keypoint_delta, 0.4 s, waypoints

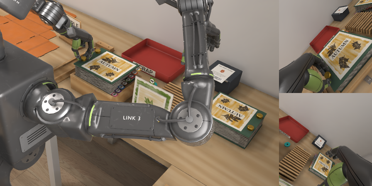R 201 528 882, -1 100 1, 60 0 80, 96, tips 15 -12 123, 21 106 124, 4 106 125, -13 107 122, -28 104 102. L -163 719 1119, 1 100 0, -80 0 -60, 13, tips 14 -33 124, 23 -62 125, 5 -59 125, -10 -41 57, -22 -42 51. Base. Camera 1632, 4 62 79, 100 -7 0

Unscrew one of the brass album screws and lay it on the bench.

R501500499 L502501499522500499474500500t503489497i499505498m500504498r499499499l500500500 B500500500
